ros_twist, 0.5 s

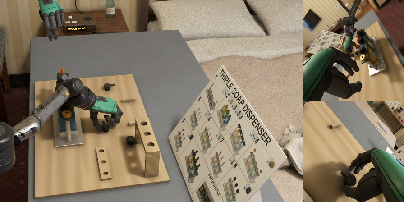R 620 -50 32, 9 2 -100, 94 34 9, 34, tips 15 22 125, 23 71 125, 7 71 125, -10 40 65, -22 39 59. L 472 281 202, 13 -27 -96, -16 94 -28, 20, tips 15 -29 125, 24 -64 125, 6 -64 126, -10 -40 66, -21 -39 59. Base. Camera 483 -1174 902, 20 80 -56, 98 -22 4

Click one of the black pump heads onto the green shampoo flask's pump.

right_twist: {linear: {x: -0.009, y: -0.002, z: 0.003}, angular: {x: -0.01, y: 0.06, z: 0.00}}
right_gripper: {position: 0.034}
right_thumb: {thumb_x: 0.000, thumb_y: 0.000, thumb_z: 0.000}
right_index: {index_x: 0.000, index_y: 0.000, index_z: 0.000}
right_middle: {middle_x: 0.000, middle_y: 0.000, middle_z: 0.000}
right_ring: {ring_x: 0.000, ring_y: 0.000, ring_z: 0.000}
right_little: {little_x: 0.000, little_y: 0.000, little_z: 0.000}
left_twist: {linear: {x: 0.000, y: 0.000, z: 0.000}, angular: {x: 0.00, y: 0.00, z: 0.00}}
left_gripper: {position: 0.020}
left_thumb: {thumb_x: 0.000, thumb_y: 0.000, thumb_z: 0.000}
left_index: {index_x: 0.000, index_y: 0.000, index_z: 0.000}
left_middle: {middle_x: 0.000, middle_y: 0.000, middle_z: 0.000}
left_ring: {ring_x: 0.000, ring_y: 0.000, ring_z: 0.000}
left_little: {little_x: 0.000, little_y: 0.000, little_z: 0.000}
cmd_vel: {linear: {x: 0.000, y: 0.000}, angular: {z: 0.000}}
